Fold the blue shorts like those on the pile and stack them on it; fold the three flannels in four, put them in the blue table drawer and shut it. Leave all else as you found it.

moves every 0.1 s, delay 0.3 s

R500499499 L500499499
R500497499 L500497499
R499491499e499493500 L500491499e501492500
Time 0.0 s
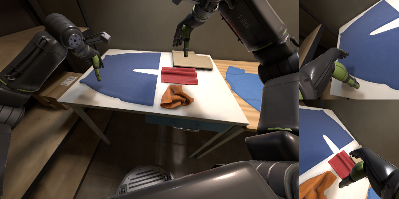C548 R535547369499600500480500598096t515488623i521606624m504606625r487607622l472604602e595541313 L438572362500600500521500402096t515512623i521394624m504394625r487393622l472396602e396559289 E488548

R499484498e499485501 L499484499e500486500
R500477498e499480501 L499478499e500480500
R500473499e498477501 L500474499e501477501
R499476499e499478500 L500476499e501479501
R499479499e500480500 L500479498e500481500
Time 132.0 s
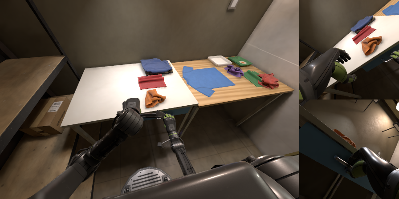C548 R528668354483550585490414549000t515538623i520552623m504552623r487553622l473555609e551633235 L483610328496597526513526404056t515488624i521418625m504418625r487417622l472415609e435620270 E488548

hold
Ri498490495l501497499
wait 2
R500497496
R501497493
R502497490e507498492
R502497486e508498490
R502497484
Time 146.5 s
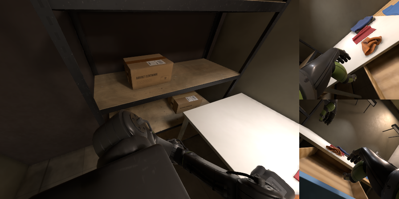C540 R572639194572564526560423522047t514516624i521578625m504578626r488578622l472581609e491592116 L592612257525596506406526477056t515488624i521418625m504418625r487417622l472415609e530622300 E572540

hold
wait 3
E496501
E480504
E453509
E421514
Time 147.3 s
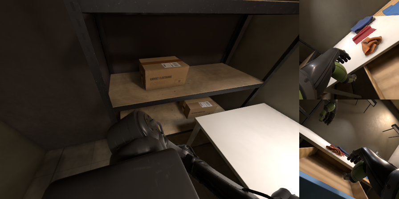C540 R570639189573564522561423519047t514516624i521578625m504578626r488578622l472581609e485592117 L593612252526596505405526482056t515488624i521418625m504418625r487417622l472415609e534622298 E575540

E392520
E368524
E352527
E345528
E348527
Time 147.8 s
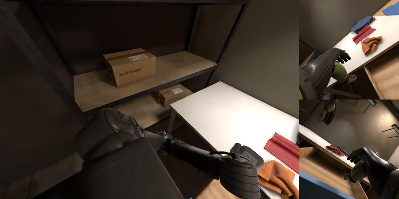C545 R581638224557564551548423543047t514516624i521578625m504578626r488578622l472581609e534590122 L576611291521596515421526444056t515488624i521418625m504418625r487417622l472415609e502621307 E550545

E359525
E379522
E406517
E439511
hold
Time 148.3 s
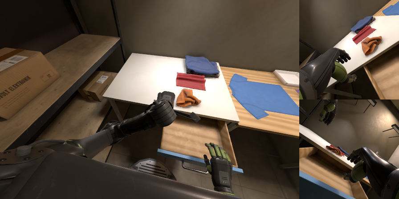C553 R562635287503564577503423564047t514516624i521578625m504578626r488578622l472581609e602588182 L511608330504596526485526405056t515488624i521418625m504418625r487417622l472415609e448618288 E504553

hold
hold
hold
hold
hold
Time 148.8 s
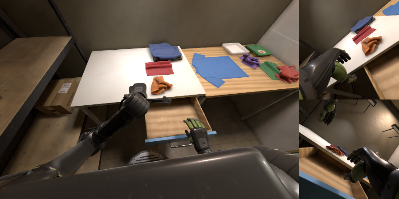C555 R549634300487564576489423563047t514516624i521578625m504578626r488578622l472581609e611587205 L490608330499596526506526404056t515488624i521418625m504418625r487417622l472415609e437618277 E492555

L499500501i500501500r500501500l500501500
L498500506499501500500
L497501513498501500500t500499500r500502500l500502500
L496501519497501500500t500494500i500502500m500501500r500501500
L495502523496502500500t500497500m500503500r500502500l500502500
L494502527496502499500t500495500i500503500m500502500
L494503531495503499500t500499500m500503500r500503500l500502500e496490513
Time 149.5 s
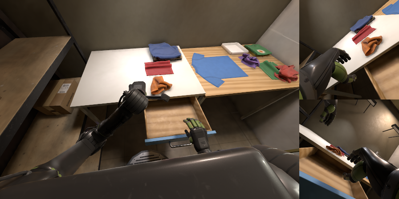C555 R549634300487564576489423563047t514516624i521578625m504578626r488578622l472581609e611587206 L489609335498597523504523403053t515487624i521419625m504418625r487419622l472417610e437617279 E492555

L494503533495503500500t500496500i500502500m500501500e490483520
L493503534495503500500t500499500i500502500m500503500r500503500l500503500e484477523
L493502535495503500500t500495500i500503500m500501500e482473523
L493503535495503500500t500499500m500503500r500502500l500503500e485472522
L493503534495503499500t500496499i500502500m500501500e493477517
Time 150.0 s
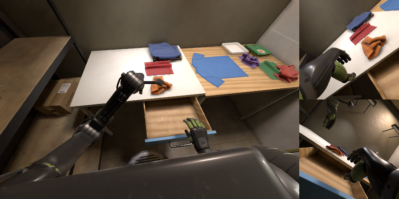C555 R549634300487564576489423563047t514516624i521578625m504578626r488578622l472581609e611587206 L487610350499599515500515401046t515482624i521422625m504421625r487422622l472419610e435611285 E492555

L493503531495502499500t499500500i500502500m500503500r500502500l500502500
L495502527496502500500t500497500m500501500
L495502524497502500500t500501500m500502500r500502500
L496501519498502500500t500497500i500501500m500501500
L497501514498502500500t500501500m500501500
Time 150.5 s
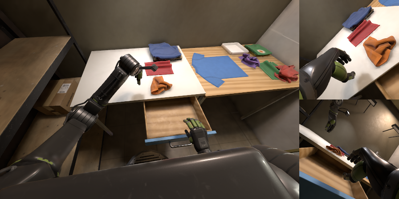C555 R549635300487564576489423563047t514516624i521578625m504578626r488578622l472581609e611587205 L484612369500600503495503400038t515479624i521426625m504425625r488425622l472423610e431597296 E492555

L498500508m500501500
Lt500502500
hold
hold
hold
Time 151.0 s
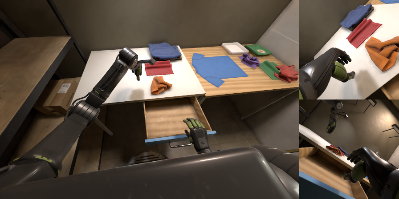C555 R549634300487564576489423563047t514516624i521578625m504578626r488578622l472581609e611587205 L483613376500600500492500400037t515479624i521427625m504426625r488426622l472424610e433593299 E492555

R498499500 L499499499
R495498502501498501500
R492498505501496503500
R488497507501495504500e500508507
R484496509502493504500e498511508
R480495512502491505500e499512512
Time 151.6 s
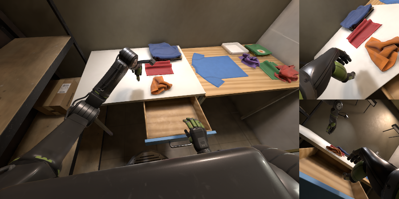C555 R548634300486564576489423563047t514516624i521578625m504578626r488578622l472581609e611588206 L483613376500600500492500400037t515479624i521427625m504427625r488426622l472424610e433594299 E492555

R477495514502489505500e500514516
R475495515502487505500e500515519
R474494515501486505500e500515522
R472493516501486505500e500516525
R472493517500485504500e499516528
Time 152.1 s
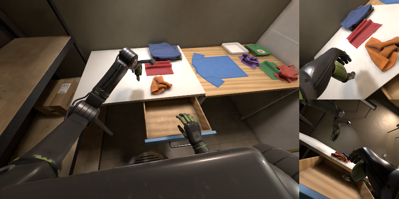C555 R539632306470559574486420558047t514516624i521578625m504578626r488578622l472581609e611594212 L483613376500600500492500400037t515479624i521427625m504427625r488426622l472424610e433594299 E492555

R473494518499484502500e500514530
R474494519499484500500e499513534
R476494520498485499500e499512536
R478495522497486497500e499509538
R482495523496488495500e499506539
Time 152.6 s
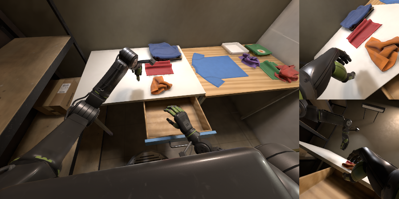C555 R523629316446556563477418553047t514516624i521578625m504578626r488578622l472581609e610603226 L483613376500600500492500400037t515479624i521427625m504427625r488426622l472424610e433594299 E492555

R486494525495490493500
R490493528495492492500e498501540
R495492531495495491500e499497540
R500490534495499490500e499494540
R504488535495502489500e498491538
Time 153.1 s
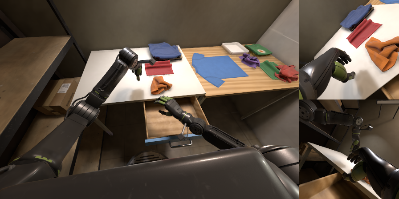C555 R512627329437565542457425550047t514516624i521578625m504578626r488578622l472581609e609608250 L483613376500600500492500400037t515479624i521427625m504427625r488426622l472424610e433594299 E492555

R507484536495504490500e498489536
R511481537495507491500e498487534
R514478538496509491500e498485532
R516475536498511492500e498484529
R517473534498512493500e498484526
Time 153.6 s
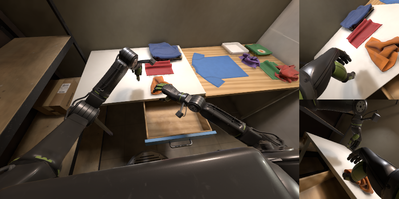C555 R514621349451580535445440558047t514516624i521578625m504578626r488578622l472581609e608602271 L483613376500600500492500400037t515479624i521427625m504427625r488426622l472424610e433594298 E492555

R518471531499513495500e498484523
R519470528500513496500e499483520
R519471525500513497500e499484518
R518472522501513498500e498485516
R516475517501511499500e499487512
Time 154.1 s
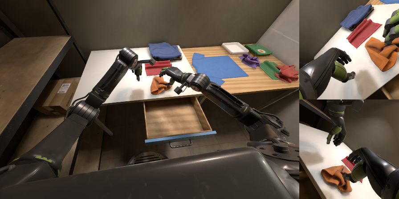C555 R524609367468586539451450571047t514516624i521578625m504578626r488578622l472581609e608595282 L483613375500600500492500400037t515479624i521427625m504427625r488426622l472424610e433594298 E492555

R513477514501509499500e500488510
R511480511501508499500e499490509
R508484507501506500500e499493506
R505489504501504500500e499496504
R502494501
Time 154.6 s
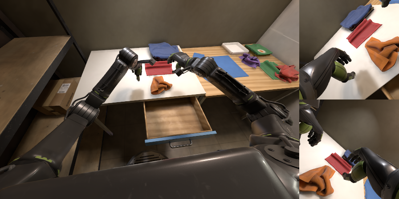C555 R534595379481587545467451580047t514516624i521578625m504578626r488578622l472581609e608587290 L483613375500600500492500400037t515479624i521427625m504427625r488426622l472424610e433594298 E492555

R500498499500501500500
hold
hold
hold
hold
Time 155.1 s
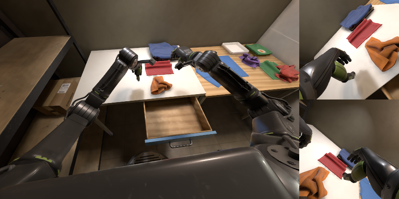C555 R537591381484587547472450582047t514516624i521578625m504578626r488578622l472581609e608585292 L483613375500600500492500400037t515479624i521427625m504427625r488426622l472424610e433594298 E492555

hold
R499498498
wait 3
B505498500
B515493499
B528488498
B538484497
B545480497
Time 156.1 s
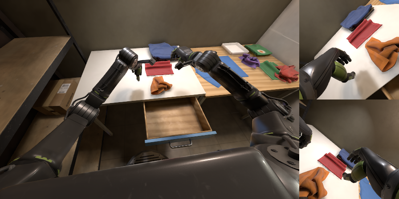C555 R537590382484587548472450582047t514516624i521578625m504578626r488578622l472581609e608585292 L483612376500600501492501400037t515479624i521427625m504427625r488426622l472424610e433594299 E492555

B548479497
B547480497
B542482497
B534485498
B524489499
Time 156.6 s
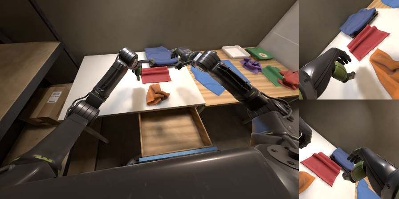C555 R537591381484587547473450582047t514516624i521578625m504578626r488578622l472581609e607585288 L483613375500600500492500400037t515479624i521427625m504427625r488426622l472424610e432593295 E492555

B513494499
hold
hold
hold
hold
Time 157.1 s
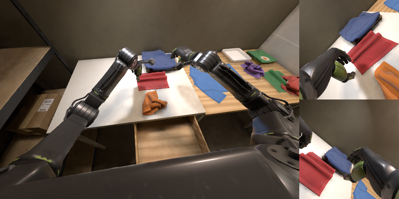C556 R537591380484587547472450582047t514516624i521578625m504578626r488578622l472581609e607585290 L482613374500600500492500400037t515479624i521427625m504427625r488426622l472424610e432594296 E492555

hold
hold
hold
hold
hold
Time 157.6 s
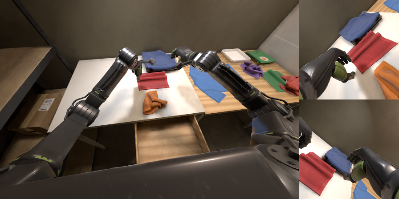C555 R537591381484587547473450582047t514516624i521578625m504578626r488578622l472581609e608585292 L483613375500600500492500400037t515479624i521427625m504427625r488426622l472424610e433594298 E492555

R499499499
R498503500498500499500 L500501499
R497508499497500499500m500499500l500499500 L500503500
R497511499496500498500 L499504500
R496514500494500498500t501501500r500499500 L499505499
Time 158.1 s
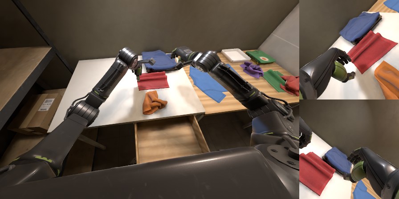C555 R537591381484587546472451583047t514516624i521578625m504578626r488578622l472581609e607585292 L483613375500600500492500400037t515479624i521427625m504427625r488426622l472424610e433594298 E492555

R495516500493499498500i500499500 L500506499
R495519500492499497500r500498500l500499500 L500507499
R495520500492500496500t500505500i500497500m500498500 L500508499
R495522500492500496500t499500500i499500500m500499500l500498500 L500509500
R495523500491500496500t500504500i500498500m500498500 L499509500
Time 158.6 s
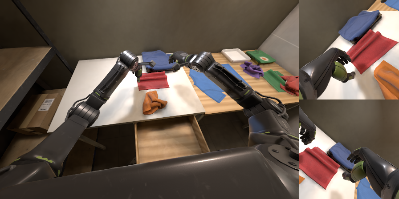C555 R535600381487593535470463588046t515517624i521577625m504577625r488577622l473580609e605586294 L483617376500600500492500400037t515479624i521427625m504427625r488426622l472424610e433595297 E492555

R494523500490500497500t500499500i500499500m500499500r500499500 L500509500
R494523500491499497500t500505500i500497500m500498500l500499500 L500509500
R495523501491499496500t500500501i500499500m500499500r500498500l500499500 L500508499
R495522501491500496500t500499500 L499508499
R495519500492500497500t500499500m500499500l500499500 L499508500
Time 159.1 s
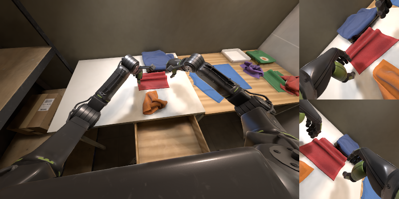C555 R533614381493598518468480593040t515520624i521575625m504575625r488576622l473578609e599588299 L483622376500600500492500400037t515479624i521427625m504427625r488426622l472424610e434597296 E492555

R495518499493500498500 L500507500
R496515500495500498500t500502500l500499500 L500505499
R497512500496500498500t500501500i500499500 L500504499
R497509499496500498500 L499503499
R498504499
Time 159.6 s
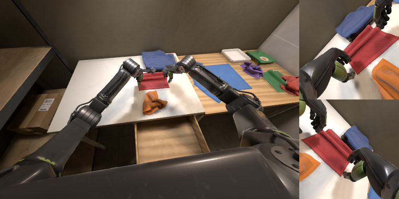C555 R531625382498600504467496594038t515520625i521574625m504573625r488574622l473576609e593590302 L484627376500600500492500400037t515479624i521427625m504427625r488426622l472424610e434599295 E492555

hold
hold
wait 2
R500501499r500499500 L500502499
R500505499500499500500i500499500m500499500l500499500 L501505500i500499500r500501500l500501500
R500508500 L503507500500501500500t500496500i500501500m500501500
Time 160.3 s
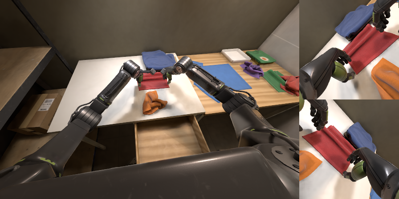C555 R531628382500600500467500594037t515521625i521573625m504573625r488574622l473576609e591590303 L484628376500600500492500400037t515479624i521427625m504427625r488426622l472424610e434599294 E492555

R499509500500499500500t500501500i501500500r500499500l500499500 L503509500500502500500t500501500i500499500m500499500l500502500
R499511499500498500500i500499500 L502511500t500496500i500502500m500501500
R499512499 L502513500500501499500t500501500i500499500m500499500
R499512499500499500500 L501513499500501499500t500496500i500501500m500501500
R499512499 L500512499500501500500t500501500
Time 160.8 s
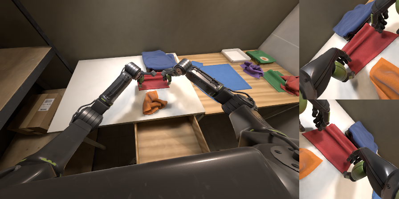C555 R531633382500600500464500593036t515521625i521572625m504573625r488573622l473575609e590592302 L485633377500600500490500400036t515478624i521427625m504427625r488427622l472425610e436600294 E492555

R500512498 L499511499
R500510498e500501500 L500510499
R500507499 L500508499t500501500
R500505500 L499506499
Ri500501500 L499502499
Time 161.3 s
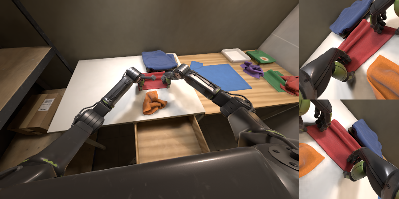C555 R531640382500600500464500593035t515522625i521572625m504572625r488573622l473575609e590594301 L486640377500600500489500401035t515477624i521428625m504428625r488427622l472426610e436602293 E492555

hold
Li500500501
hold
Rt500501500r500495500l500495500 Lt500497500i500503500m500503500r500504500l500503500
Rt500509498i500497500m500499500r500494500l500494500 Lt501490498i500504499m500502500r500506500l500505500
Rt501517496i500493499m500496499 Lt502481495i500510498m500505499l500505500
Rt502521494i500490498m500495499l500497500 L499501498t502478493i500512497m500506498r500504500l500504500
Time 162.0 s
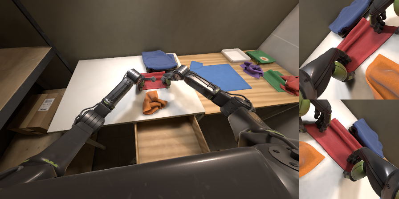C555 R531641383500600500464499593034t515522625i521571625m504571625r488573622l473575609e590594302 L486641378500600500489500401035t515478624i521429626m504428625r488427622l472426610e437603293 E492555

Rt502518494i500489497m500494499r500498500l500498500 Lt501482494i500511497m500506498r500503500l500503500
Rt501514495i500490498m500494499r500497500l500497500 Lt501490497m500505499r500503500l500503500
R500501497t500506499i500494499r499496500l500496500 Lt500498501i499504500m500503501r500504500l500504500
Rt501510497i499491498m500495500r499496500 Lt500494498i499507498m500504500r500504500l500504500
Rm500495499r500497500l500496500 Lt500494498i499507498m500504500r500504500l500504500
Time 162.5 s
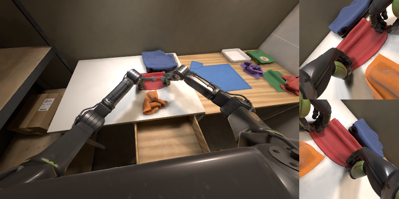C555 R531641383500600500463499593005t517544619i521562623m504565623r488566622l473568609e590594302 L486642377500600500489500401001t517454618i521440623m504436623r488435622l472433610e437603292 E492555

Rt501511495i499489497m500494499r500497500l500496500 Lt501493498i500508498m500504500r500504500l500503500
Rt501512495i500488497m500494499r500497500 Lt501492497i500509498m500504500
Rt501513494i500487496 Lt501489496i500511497m500504499r500502500l501503500
Rt501515493i500486495m500494498r500497500l499498500 Lt501487494i499512496m500505498r500502500
Rt501516493i499486495m500493498l499497500 Li499511496m500505499r500503500l500503500
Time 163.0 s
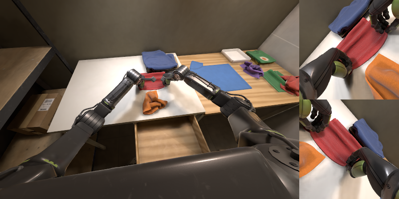C555 R531641382499600500463499593001t517545620i521561624m504561624r487560622l473562609e590594302 L486642377500600500489500401000t517453619i521441624m504440624r488441622l472438610e437603292 E492555

Lt501489495i499512496m500505499l500503500
Rt501516492r500499500 Lt502488495r500502500
Rt501517492i499485495m501493498r500498500l500499500 Lt502488494i500513495m501505498r500502500l500502500
Lt502487493i500514494r500502500l500502500
Ri499484495l500499500 Lm500505498r500502500
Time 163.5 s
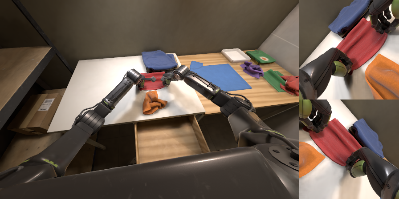C555 R531641383499600500463499593000t517545620i521561625m504560624r487557622l472559609e590594302 L486641377500600500489500401000t516450619i520443624m504444623r488444622l472442610e437603292 E492555

Rt502518491i499484494m500493497r500499500l500499500
Rr500499500l500499500 Lt502487494
Rt502519491i500484494m500493497l500499500
R501502498 L499500499i499515495m501504499
R501497499r500499500l500499500 L499495499l500501500
R500492499t501519491i498483494m501493497 L499490500t502487493i499516494m501505498r500501500
R499486501l500499500 L499485501t502486493m500505498r500502500l500502500
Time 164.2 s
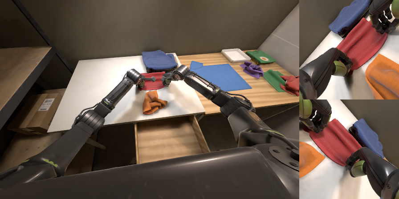C555 R531641383500600500464499593000t517545621i522560625m504558625r487554622l472556609e590594302 L486641378500600500489500401000t516449619i521443625m504446623r488447622l472445610e437603292 E492555

R499481501i498482493m500495498r500499500l500499500 L499481502
R499478502501499500500r500499500l500499500 L499479502i497515494m500504499
R498477503l500499500 L499477502501501500500t499509505i498504500m500501502r500504500l500504500
R498478504501500500500t499491506i500496501m500500503r500494500l500495500 L499477504502501500500i499505500m500502502
R498477505502500501500r500498500l500498500 L498478505503500499500t500508503i499505499m500498501r500499500l500499499e497489507
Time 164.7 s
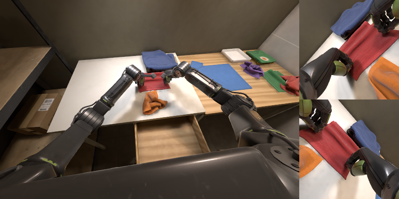C555 R531635383500600500463500593000t516552619i521557625m504553623r487553622l472555609e590592302 L485635378500600500489500401000t516448619i523444625m504448623r488449622l472447610e437601293 E492555

R498479505503500501500t500493504i500493499m500498501 L498479505503499499500t501493497i499510496m500502498
R499484504503500501500t501503499i500491497 L497484503503500500500t502482492i498516494m501506497l500497500
R499492502t501507497i500492497m500497499 L499492501t501490497i499510496m500504499
Rt501503499i500496499m500499500 Lt501501500i500505498m500501500
Lt500504501i500504499m499500500
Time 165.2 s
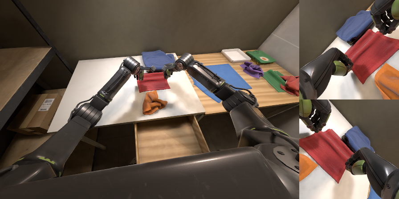C555 R530624386499600504463496593000t515543624i521554626m504552625r487550622l472552609e590588305 L485624381501600504489504401000t515452622i521445626m504449624r488450622l472448609e435596297 E492555

R499499499 L499499499
R498499503t501500500i499498499m500501500r500502500l500502500 L499499503t500504501i500502499m500498500r500498500l500499500
R498500508499500499500t500497500i500501500m500503500r500504500l500504500 L498500508499500500500t500508501i500498500m500496500r500496500l500496500
R497501510t500488500i500509500m500507500r500513500l500508500 L499501510t500516501i501489501m499488502r500490500l500491500
R497502510t500494500i500505500m500504500r500505500l500505500 L499502510499500500500t500509501i500495500m501494501r500494500l500494500
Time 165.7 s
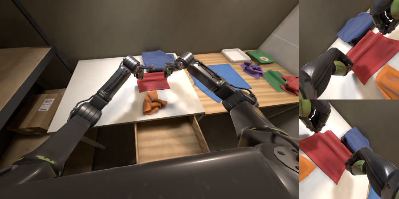C555 R530623387498600504463495593000t515543624i521553626m504552625r487551622l473553609e590588306 L485623382500600505489505401000t515454623i522445626m503449625r488449622l472447609e435595297 E492555

R497503510499500500500t500487500i500511499m500511500r501508499l498512500 L498503509499500500500t500513501i499488500m501489500r500492499l500492500
R498503509t500496500i500503499m500505500r500503500l500505500 L498503508499500500500t500504500i499498499m501496499r500495500
R497503509t500488500i500511499m500512500r500509500l500509500 L499504508499500500500t500511500i499491499m500489499r500491500l500488500
R498504509499500499500t500496500i500504500m500504500r500505500l501504500 L498505508t500503500i500498499m500497500r500495500l500494500e505490506
R498505508t500489500i500511500m500511500r500510500l500512500 L499505508499500500500t500510500i500490499m500490500r500490500l500489500e504488506
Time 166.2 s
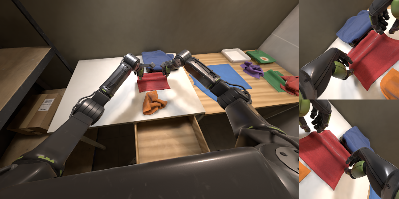C555 R529625393499600502463498593015t515531624i521562625m504562625r488562621l472565609e585587308 L484625387500600502489502401019t515470624i521435626m504437626r488438621l472437609e439592299 E492555

R498506507t500496500i500504500m500504500r500505500l500505500 L498506508t500504500i500496500m500496500r500494500l500495500e506488506
R498506507t500491500i500508500m500509500r500510500l500509500 L499506507t500508500i500492500m500492500r500491500l500492500e507490505
R498506508500500499500 L498506506500500500500r500494500e506491505
R498509508 L498509506e507491505
R497510508500500500500r500501500 L498510506e508490505
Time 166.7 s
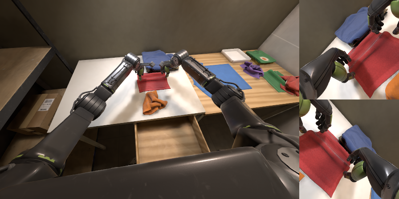C555 R529629398499600501463499593037t514521624i521573625m504573625r488573621l472576609e580587311 L484629393500600500489500401039t514480624i521426625m504426625r487427622l472424610e441587302 E492555

R498511506 L498510504e508493504
R499511503 L498510502e506496502
R500510500 L499511500e506496502
R499509499 L499509499
R499508499 L499508499
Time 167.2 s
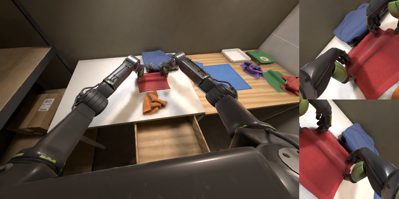C555 R528634402500600500463500593048t514515624i521578625m504579625r488579621l473581609e574587313 L484634396500600500489500401048t514484624i521422625m504422625r487421622l472419610e444583304 E492555

R499508498 L499509498
R499508499 L500508498e505497501
R500507499 L499507498e504496502
R500504498 L499503498
Rt501500500i500501500
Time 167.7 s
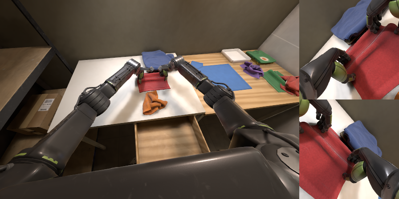C555 R528640403500600500463500593048t514515624i521578625m504579625r488579621l473581609e572589313 L483640397500600500489500401048t514485624i521422625m504422625r487421622l472419610e446583304 E492555

Rm501500500 Lt501500500m500499500
hold
Rt501503500i500498500m500497500r500497500l500497500 Lt501498500i500503500m500502500r500502500l500502500
Rt501507500i500496500m500498500r500494500l500494500 Lt501493500r500506500l500506500
Rt501515498i499493499m500497499 Lt501485498i500507499m500503499
Rt501520496i499490498m500495499r500496500l500496500 Lt501481496i500509498m500505499r500504500
Rt501518496i500490498m500494499r500497500l500497500 Lt501483496i500510498m500506499r500503500l500503500
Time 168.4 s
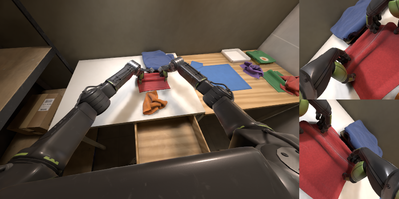C555 R528641403500600501463499593046t515516624i521577625m504577625r488577621l473579609e572589313 L484641397500600501488501401046t515484624i521423625m504423625r487422622l472421610e447582305 E492555

Ri500492499m500494500r500496500l500496500 Lt501491498i500507499m500505500r500504500l500504500
Rt500504500m500495500r500495500l500495500 Lt500496500i499505500m500504500r500505500l500505500
Rt500500501r500495500l500495500 Lm500503501r500505500l501504500
Rt499496502i500499501m500498501r500496500l500495500 Lt499502502r500504500l501504500
Rt500498501i500498501m500498501r500496500 Lt500499500i500503500m500503500r500504500l500504500
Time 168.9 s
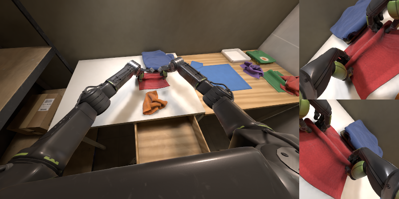C555 R528642403500600501463499593015t516538620i521566623m504571623r488571621l473573609e572589313 L484642397500600501488501401017t516463620i521433623m504429624r487429622l472427610e447582304 E492555

Rm500498501l500497500 L498500498t500500501
Rt500505499i500496499m500496500r500497500l500497500 Lt500494498i500505499m500504499r500503500l500503500
R500501498t500507498i500495498m500496499 Lt500493498i500505499m500504500
Rt501513496i500492498m500495499r500498500l500498500 Lt501487495i500508498m500505499r500502500l500502500
Rt501513495i500491498m500495499r500498500l500498500 Lt502487495i500508498m500505499r500502500l500502500
